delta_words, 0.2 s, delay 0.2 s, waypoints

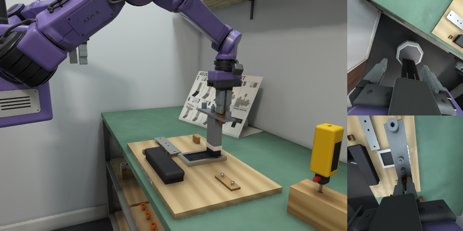R 157 181 801, 0 100 0, 92 0 39, 12. L -374 41 1037, 0 100 0, 64 0 -77, 94. Base. Camera 380, 0 24 97, 100 0 0

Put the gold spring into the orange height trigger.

R right 0 tipaway 0 open 12 L right 0 B500500500
